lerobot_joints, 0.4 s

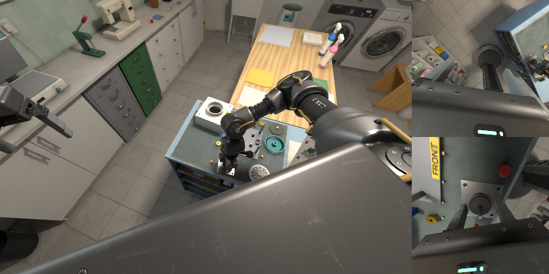R joints 68 32 -115 116 -64 -32 93, 342 -218 34, 0 0 -100, -98 20 0, 60. L joints -47 137 72 128 -81 32 172, 411 280 453, 0 0 -100, 0 -100 0, 110. Torso joints 942. Base. Head -20 58. Camera 115 -24 743, 50 -18 -85, -34 -94 0
{"right_j1.pos": 68.3, "right_j2.pos": 31.7, "right_j3.pos": -114.8, "right_j4.pos": 116.2, "right_j5.pos": -64.1, "right_j6.pos": -31.9, "right_j7.pos": 92.8, "right_grip.pos": 55, "left_j1.pos": -47.4, "left_j2.pos": 137.1, "left_j3.pos": 72.4, "left_j4.pos": 127.7, "left_j5.pos": -81.1, "left_j6.pos": 31.7, "left_j7.pos": 172.5, "left_grip.pos": 100, "t1.pos": 941.8, "forward.pos": 0.0, "left.pos": 0.0, "turn_left.pos": 0.0, "pan.pos": -19.9, "tilt.pos": 58.0}

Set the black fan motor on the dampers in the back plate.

{"right_j1.pos": 67.9, "right_j2.pos": 31.8, "right_j3.pos": -114.8, "right_j4.pos": 115.6, "right_j5.pos": -63.7, "right_j6.pos": -32.2, "right_j7.pos": 92.2, "right_grip.pos": 18, "left_j1.pos": -47.4, "left_j2.pos": 137.1, "left_j3.pos": 72.4, "left_j4.pos": 127.7, "left_j5.pos": -81.1, "left_j6.pos": 31.7, "left_j7.pos": 172.5, "left_grip.pos": 100, "t1.pos": 941.8, "forward.pos": 0.0, "left.pos": 0.0, "turn_left.pos": 0.0, "pan.pos": -19.8, "tilt.pos": 58.0}
